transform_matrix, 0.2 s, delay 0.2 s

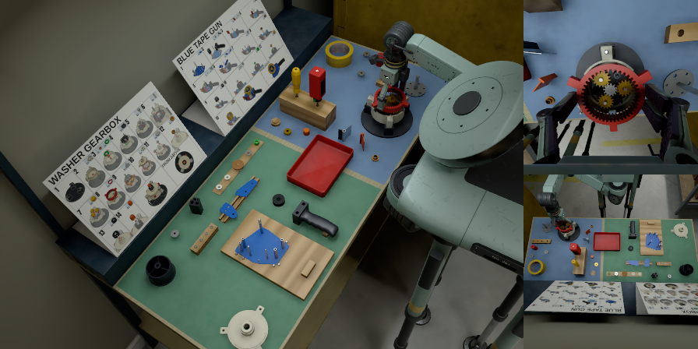R 465 -369 106, 0 0 -100, -9 -100 0, 101. Base. Camera 39 795 1343, 40 -45 -80, -82 -56 -10
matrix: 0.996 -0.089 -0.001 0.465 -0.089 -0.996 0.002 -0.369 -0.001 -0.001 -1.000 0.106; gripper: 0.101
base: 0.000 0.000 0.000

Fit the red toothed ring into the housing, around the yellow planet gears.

matrix: 0.992 -0.129 -0.002 0.465 -0.129 -0.992 0.002 -0.368 -0.002 -0.002 -1.000 0.097; gripper: 0.092
